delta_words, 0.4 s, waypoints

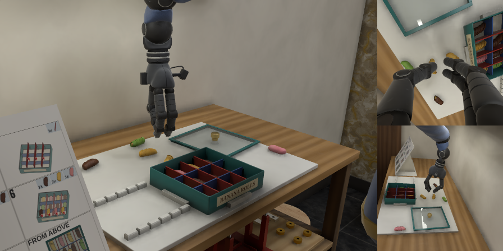R -53 439 1177, 7 99 -12, 40 -14 -91, 13, tips 0 -18 177, 15 17 178, -15 17 178. Base. Camera 533, 2 34 94, 100 -5 0

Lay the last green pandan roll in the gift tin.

R left 62 down 6 away 64 ccw 29 tipleft 1 close 1t500500500i500500500m500500500 B500500500
